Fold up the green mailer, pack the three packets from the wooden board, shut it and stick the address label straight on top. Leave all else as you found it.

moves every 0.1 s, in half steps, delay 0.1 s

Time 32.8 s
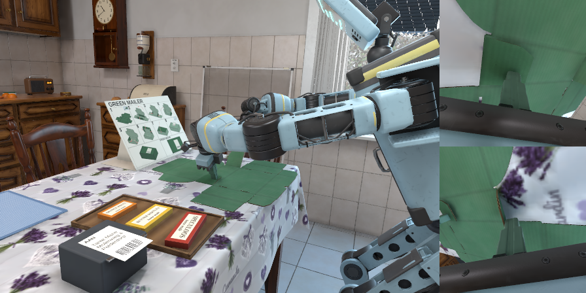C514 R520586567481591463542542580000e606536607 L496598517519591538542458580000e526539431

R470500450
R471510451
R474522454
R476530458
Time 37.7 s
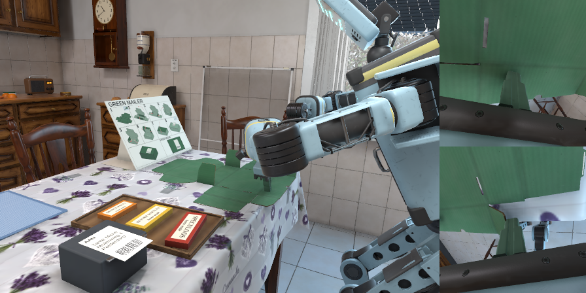C514 R570589551483592465541539583000e637533622 L542599495515594531544466583000e530539401

R473486451494500502500
R473492451
R473500451
R473508451
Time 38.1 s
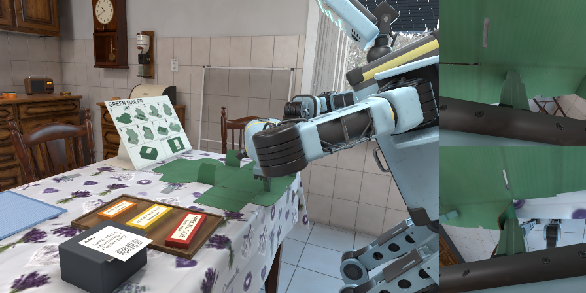C514 R564586539481591462540542581000e625535618 L542599495515594531544465583000e530539401

R476520452
R478530457
R479536459
R480536463 L498508496496500502500
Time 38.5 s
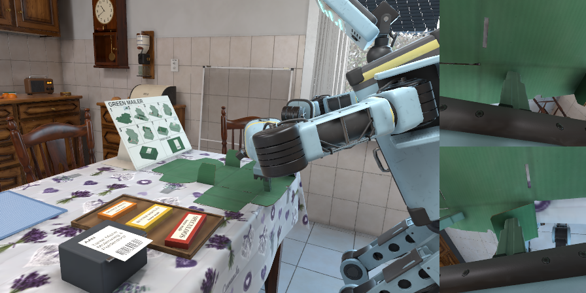C514 R559592529481591462540542582000e616540612 L542599495516594531544465583000e530539401

R485532474 L490484476489498505500
R493528488 L479462450480498508500
R498516496 L468460429479498511500
L458476416477498512500e507458454
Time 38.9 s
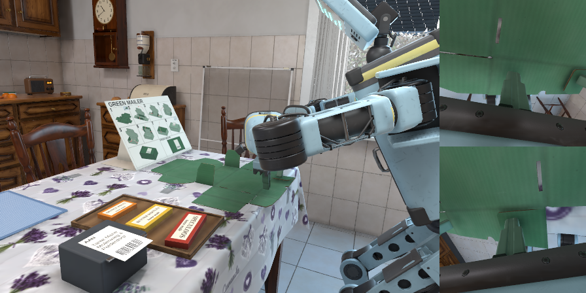C514 R556596525481590462539543581000e613543609 L539594487511597522544476586000e529535400

L455492408476498510500
L456504410479498511500
L462526418480498510500
L468542433483500507500
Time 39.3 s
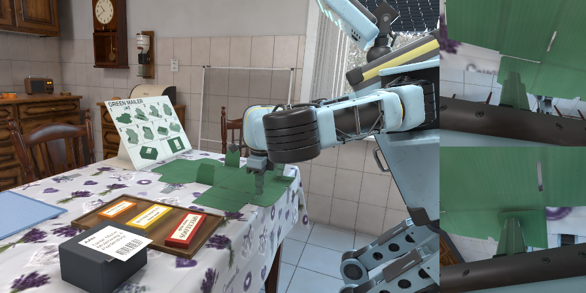C514 R556596525481590462539543581000e613543609 L529594466501600504544496590000e533528388

L479544461491500504500
L492534486
L498518501
hold
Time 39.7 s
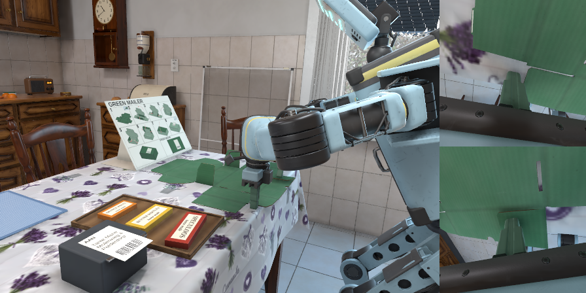C514 R557596525480590462539543581000e613543609 L527600460499600500544500590000e534530386

hold
R502512499 L503504507
R502514499 L505500511
L509500516
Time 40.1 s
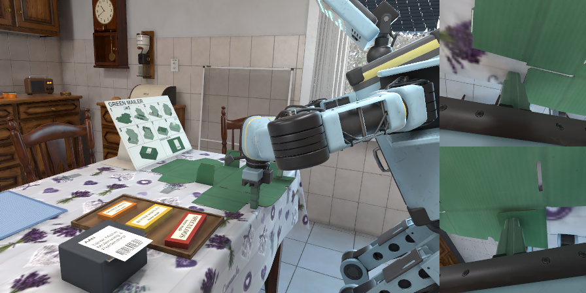C514 R556596525481590462539543581000e613543609 L527600461500600500544501590000e534530386

L506500515
L504496509
L500492504504500498500
L501480508514500492500
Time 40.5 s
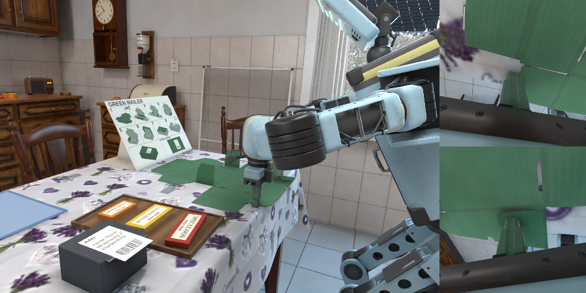C514 R556596525481590462539543581000e613543609 L528600463500600500544500590000e534531387

L505468511527500487500
L506466515534500484500
L507470517536500483500e525488457
L508474520536500483500
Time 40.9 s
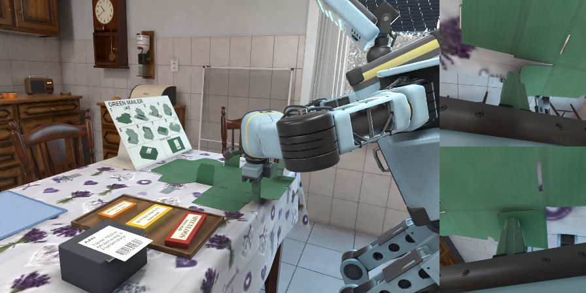C514 R557596525481590462539543581000e613543609 L529593464511597522543476587000e538528378

L511474526532500484500
L518476538523502488500
L524480546
L525486550504500498500
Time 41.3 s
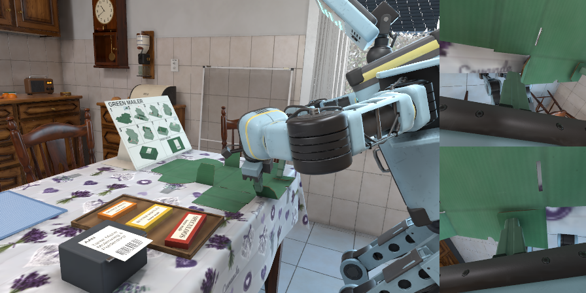C514 R557596525481590462539543581000e613543609 L533588472519591537541459581000e539529377

L524492553
L524502553
L525510550e476508542
L524520546
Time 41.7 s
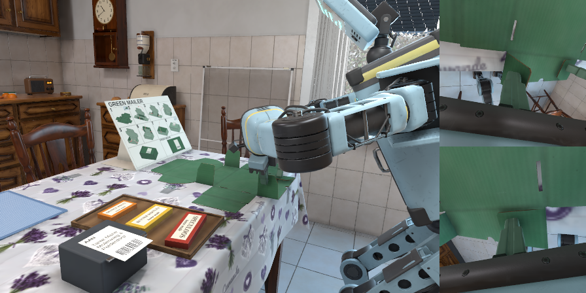C514 R557596525481590462539543581000e613543609 L538588483518591538540458581000e534531386

L520528544
L520534542
R500510500 L518536538
R486490508503500497500 L512534528
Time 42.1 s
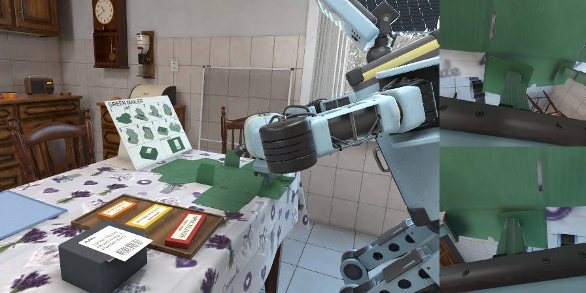C514 R557596525481590462539543581000e613543609 L543595492518591538540458581000e531536395

R468468518507500495500e477470497 L505528513
R447466518507500497500e466466490 L502516504
R436480514507500497500
R430492499506500498500
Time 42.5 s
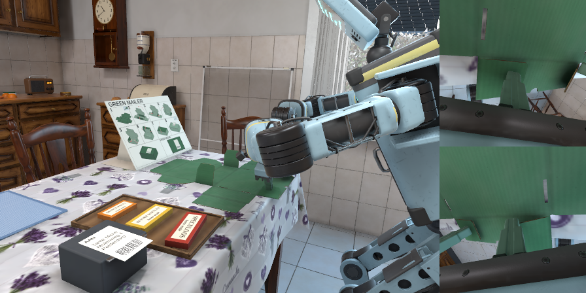C514 R547591528484593466541537583000e606538606 L543597494518591538540458581000e531537397

R430494482506500498500
R433500469507500497500
R438508465507500497500
R446526470
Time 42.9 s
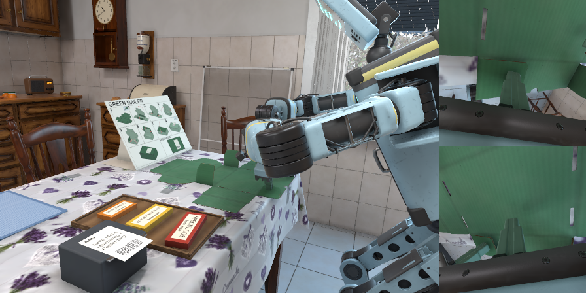C514 R532591522486595471541532585000e593537595 L543597494518591538540458581000e531537397

R460542478504502500500
R478544488
R492532497
R501518502
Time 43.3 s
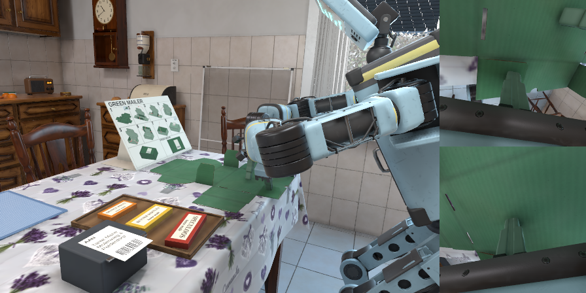C514 R527598519486595473542531585000e589540589 L543597494518591538540458581000e531537397

L504506498497500499500
R501514502 L513490490488500503500
L530472479478500509500
L542466472475500513500
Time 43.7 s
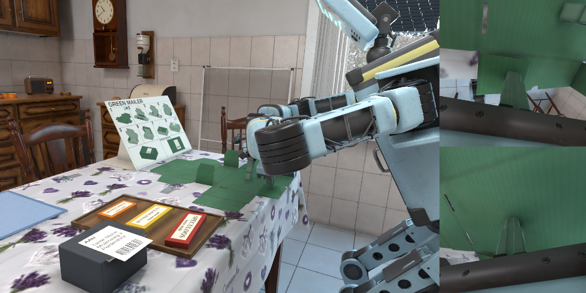C514 R527598519486595472542531585000e590540589 L547594492515594531542466584000e529535399

L546476464473500513500
L542486454473500513500
L532492448472500512500e490476517
L506498441474500511500
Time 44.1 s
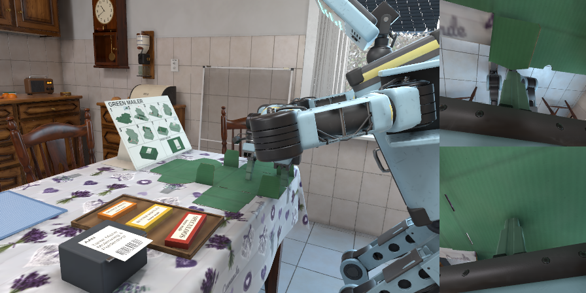C514 R527598519486595472542531585000e590540589 L556590482505599512544487589000e527530404

L480504441476500510500
L480504463483500507500
L493502488
hold
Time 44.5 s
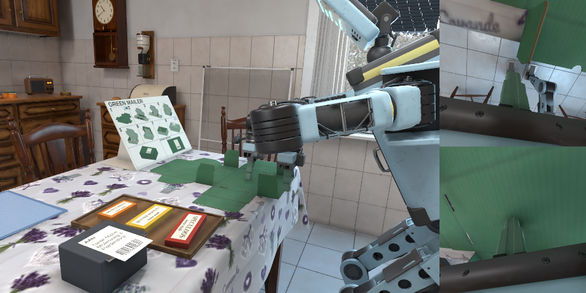C514 R527598519486595472542531585000e590540589 L553590474500600500544500590000e527528402

hold
hold
L498500501
L496500502
hold
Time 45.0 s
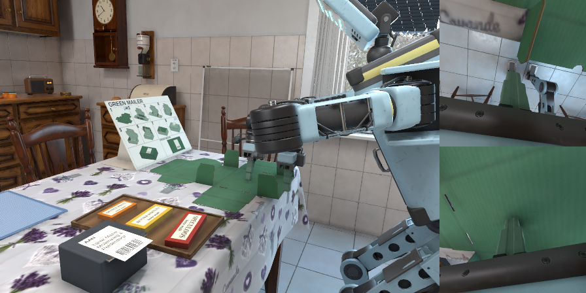C514 R527598519486595472542531585000e590540589 L553590474500600500544500590000e527528402

hold
hold
R501518502 L485488511502498499500
R501522502 L474476520
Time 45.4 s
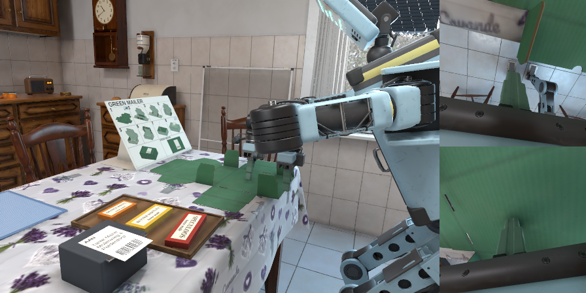C514 R527598519485595472542531585000e590540589 L552589475500600500544500590000e527528402

R501524502 L468466522500498500500
L465462519
L456464520
L451470523
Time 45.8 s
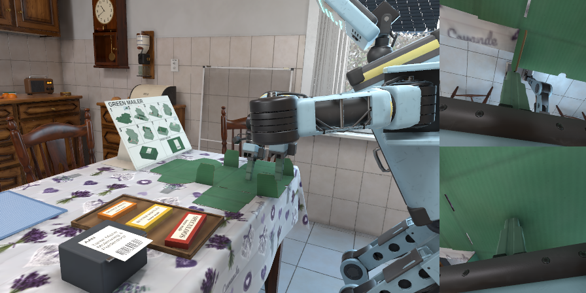C514 R527598519485595472542531585000e590540589 L546582479500600500543500590000e526524404

L445480525
L440492527
L438502528
L440510527e495496519
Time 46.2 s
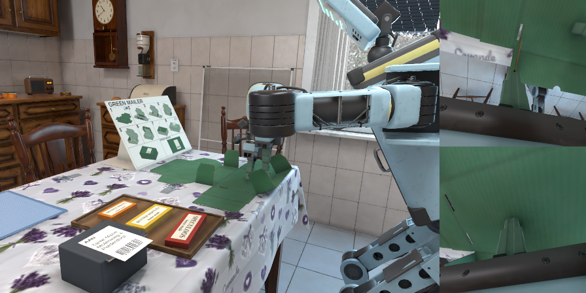C514 R527598519485595472542531585000e590540589 L535577484500600500543500590000e525521407

L442518526
L444524526
L445528525
L450522521
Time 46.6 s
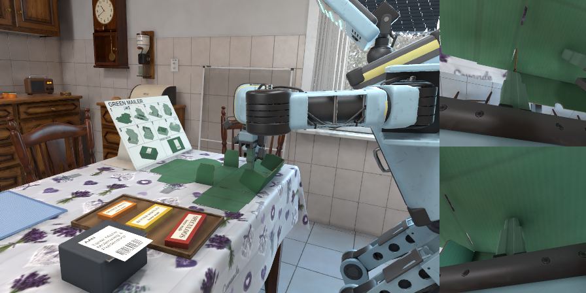C514 R527598519485595472542531585000e590540589 L522580490500600500543500590000e524521413

L464482506501500502500
L471438493502500504500
L446444490502500506500
L413480499502500506500
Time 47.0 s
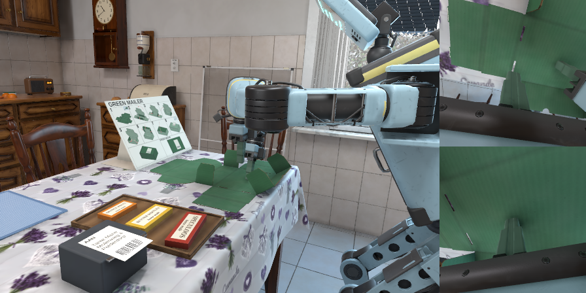C514 R527598519485595472542531585000e590540589 L514571490498600501543500590000e524518413

L396510515503500503500
L394522531503500503500e496502543
L398532540502500506500
L405538548500500506500
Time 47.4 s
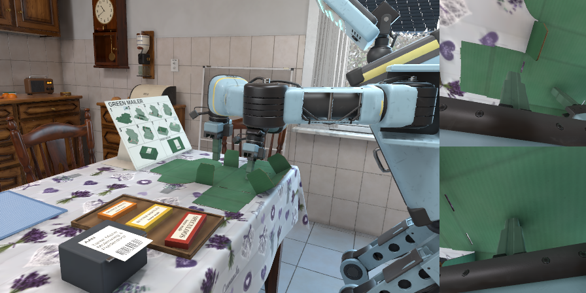C514 R527598519485595472542531585000e590540589 L492575495495600503543499590000e523518422

L415548557502500506500
L428558562502500506500
L452572568502500506500
L478574566502500506500
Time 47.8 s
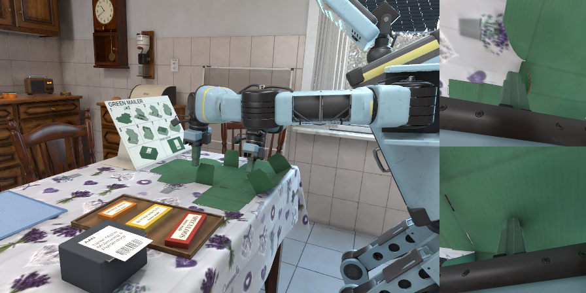C514 R527598519485595472542531585000e590540589 L478585505493600504543500590000e524522437

L503540538
L523500503
L529472486501500502500
L532464482
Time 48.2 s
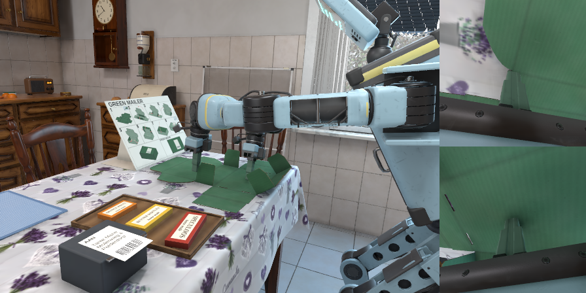C514 R527598519485595472542531585000e590540589 L480588511490599505543500590000e525525443

L536464483500500500500
L542472480500500500500
L545478479502500504500
L549486477503500507500
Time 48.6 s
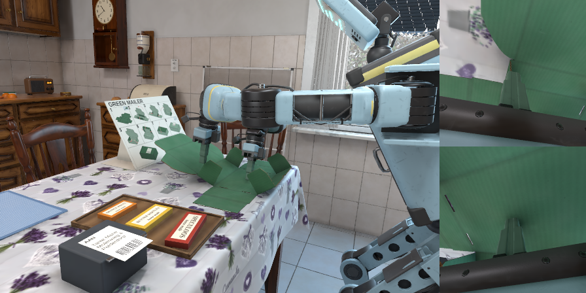C514 R527598519486595472542531585000e590540589 L487579507486599507543500590000e523521432

L552500474503500507500
L552506474504500509500
L550514475504500509500
L548518476504500509500
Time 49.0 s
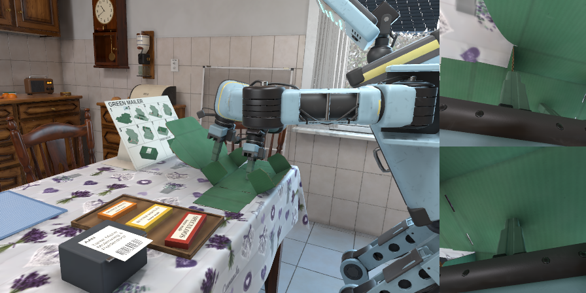C514 R527598519485595472542531585000e590540589 L498577502477597511543500590000e523520421

L546526476504500509500
L545532479504500509500
L540540481502500506500
L532542484501500502500
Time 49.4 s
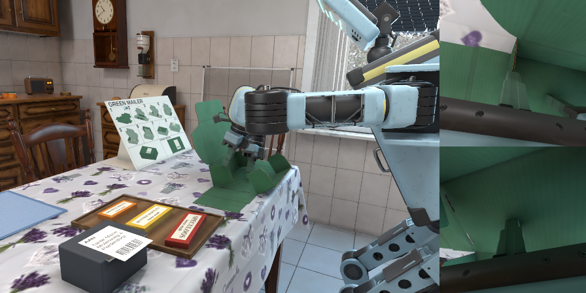C514 R527598519485595472542531585000e590540589 L508582498469594515543500590000e524522414

L518532490500500500500
hold
hold
hold
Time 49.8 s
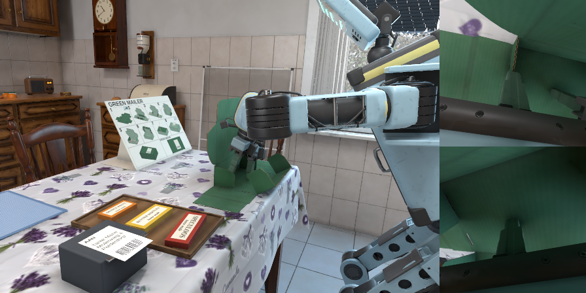C514 R527598519485595472542531585000e590540589 L510584497468594515543500590000e524524412

R509484505501516497540 L499518498
R516446508500534496540 L503520497
R521424509500550496540
R526424511502562495540
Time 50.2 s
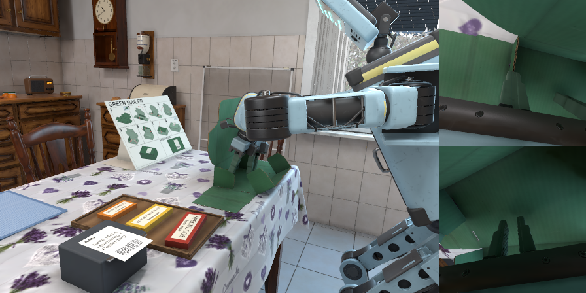C514 R530588520482595476560530574031e591536592 L510584496468593515543500590000e524524412

R535430511502568495529 L504520498
R540436514501568497500
R552446515500568496500e506466515
R560456518502568495500
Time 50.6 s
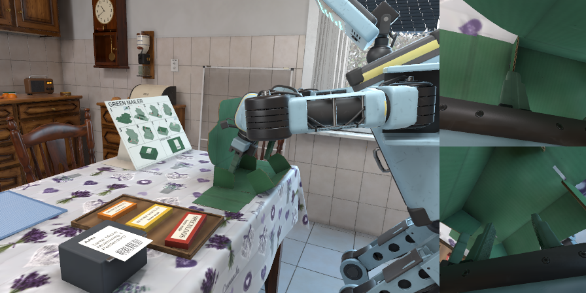C514 R539574523476596488590527535060e592528596 L510584496467593516543500590000e524524412

R566464522502568495500
R567472531502568495500
R562486544500568494500
R555504553500564494500
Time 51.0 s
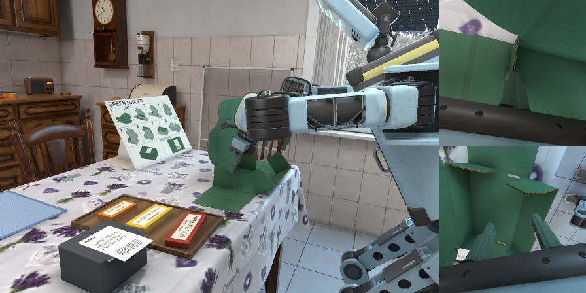C514 R553568530476597502596524487060e596525601 L510584497467593516543500590000e524524412

R540542548502554495500
R522568536500538496500
R496550526501520497500
R472516520501506497500
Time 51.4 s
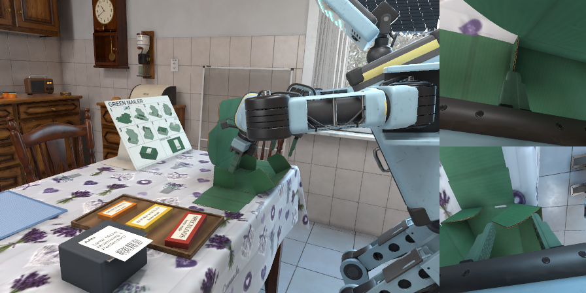C514 R559578539481598509589521459060e601531604 L510584496467593515543500590000e524524412

R459498517498500494500
R459496517494500492500
R460504519495500487500
R458508520495500487500
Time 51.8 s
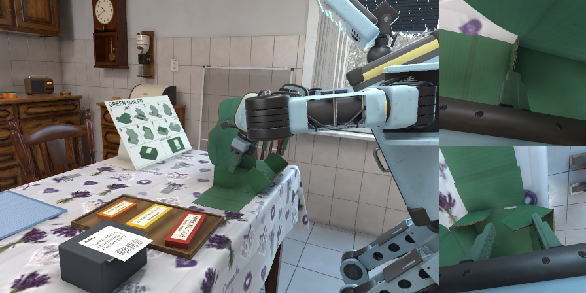C514 R552577542486599506589515458060e601530604 L510584496467593516543500590000e524524412

R458514520495500487500
R460520519495500487500
R462524518495500489500
R466528516496498491500
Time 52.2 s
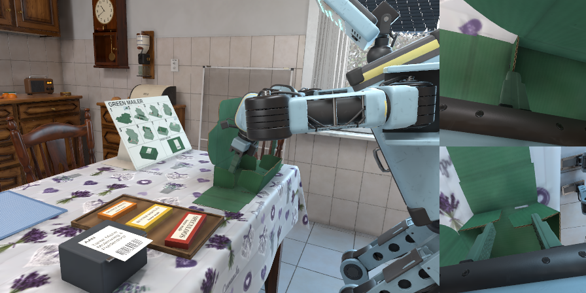C514 R542579546497600501590503457060e598531601 L510584496467593516543500590000e524524412

R478528509498498494500
R493524503
R500520500
hold
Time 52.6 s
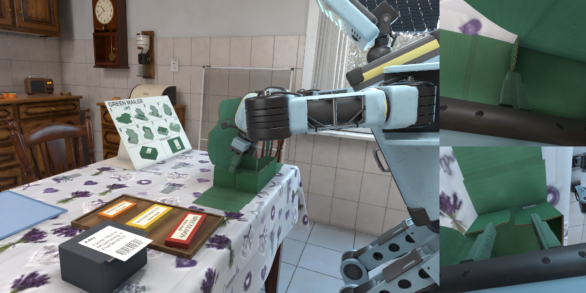C514 R539581548500600500591500458059e597532600 L510584496467593516543500590000e524524412

hold
hold
R504524498 L494492476495500489500
R504530498 L486468450491500484500
R506530498 L473462431493500483500
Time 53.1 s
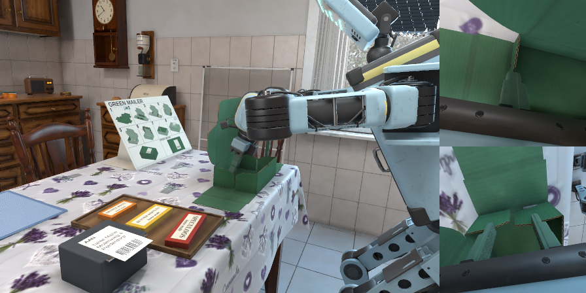C514 R539581548499600500591501458058e597532600 L510582493471595514543500591000e525522408

L469482422492502482500e515478442
L465498417492500482500
L465504415491500484500
L465514415492500486500
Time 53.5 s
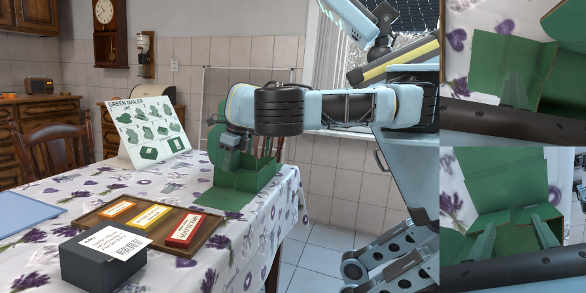C514 R539581548499600500591501457058e597532600 L503579475484598508543500590000e529519395

L464524420492500486500
L467540427493500483500
L474556437494500485500
L481574454494500490500
